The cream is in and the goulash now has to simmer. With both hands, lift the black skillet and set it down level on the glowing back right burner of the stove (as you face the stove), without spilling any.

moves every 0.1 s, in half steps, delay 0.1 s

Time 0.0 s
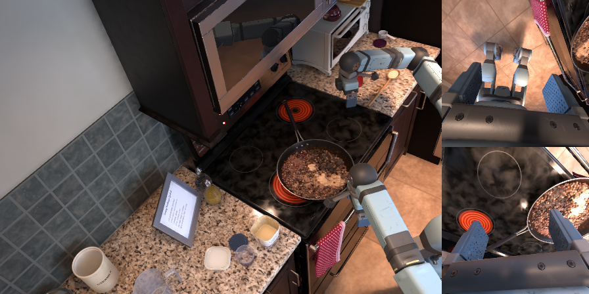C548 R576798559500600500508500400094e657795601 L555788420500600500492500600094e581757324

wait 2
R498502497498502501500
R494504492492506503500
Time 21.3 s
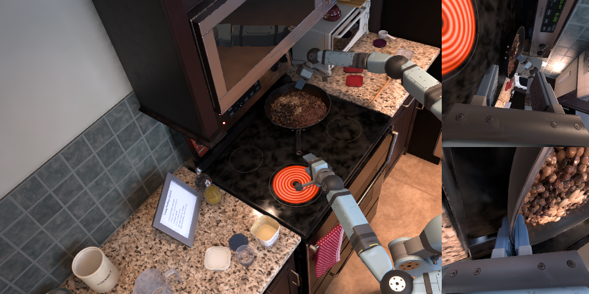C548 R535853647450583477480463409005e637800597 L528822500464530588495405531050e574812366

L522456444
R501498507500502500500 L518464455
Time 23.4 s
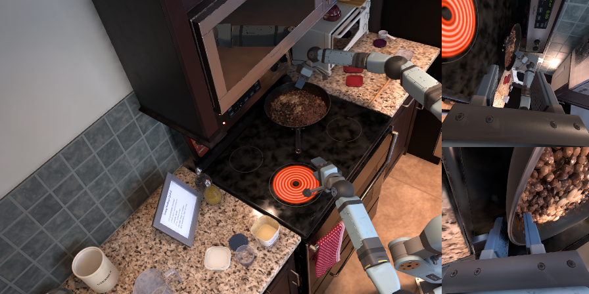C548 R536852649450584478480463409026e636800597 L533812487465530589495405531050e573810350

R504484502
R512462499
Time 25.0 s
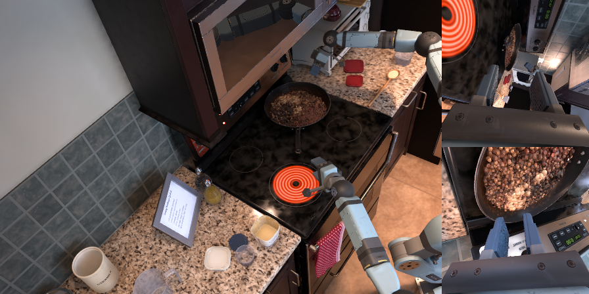C548 R553822634449583478480463409026e666778601 L533812487465530589495405531050e573810350

hold
hold
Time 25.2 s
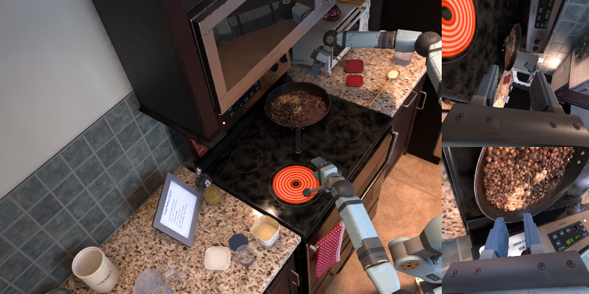C548 R553822634449583477480463409026e666778601 L533812487465530589495405531050e573810350

hold
hold
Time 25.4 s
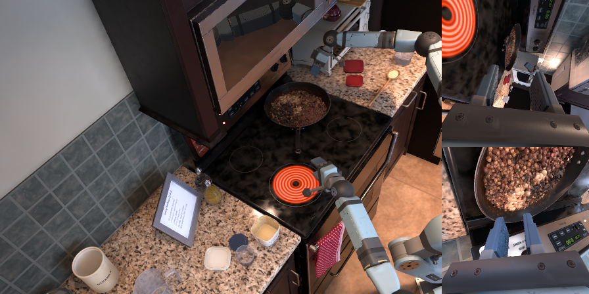C548 R553822634449583477480463409026e666778601 L533812487465530589495405531050e573810350

hold
hold
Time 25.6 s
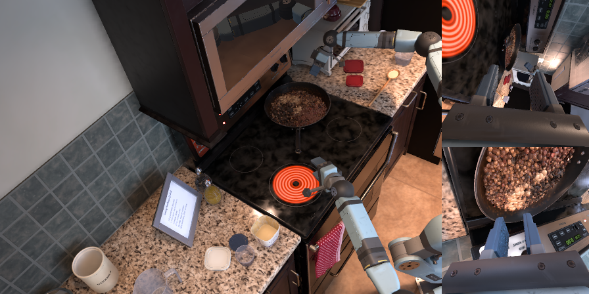C548 R553822634449583477480463409026e666778601 L533812487465530589495405531050e573810350

done
